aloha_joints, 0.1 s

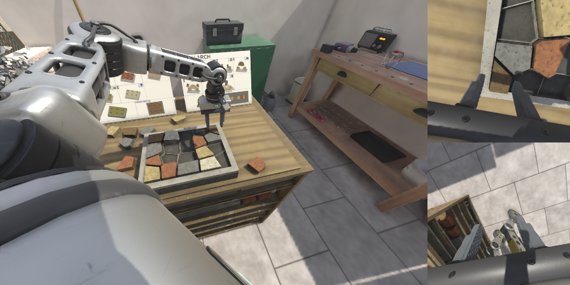R joints 97 86 -89 117 -86 97 -102, 345 -383 208, 0 0 -100, -72 -70 1, 58. L joints 102 54 -119 89 -82 71 79, 480 328 106, 0 0 -100, -73 68 0, 47. Torso joints 444. Base. Head 37 47. Camera 103 48 496, 54 41 -73, 60 -80 0
[1.777, 0.946, -2.079, 1.551, -1.439, 1.235, 1.375, 0.43, 1.686, 1.493, -1.553, 2.049, -1.503, 1.690, -1.784, 0.53, 0.444, 0.000, 0.000, 0.000, 0.648, 0.821]

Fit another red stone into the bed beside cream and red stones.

[1.795, 0.889, -2.058, 1.615, -1.439, 1.254, 1.293, 0.59, 1.685, 1.493, -1.553, 2.048, -1.504, 1.689, -1.785, 0.53, 0.444, 0.000, 0.000, 0.000, 0.647, 0.821]
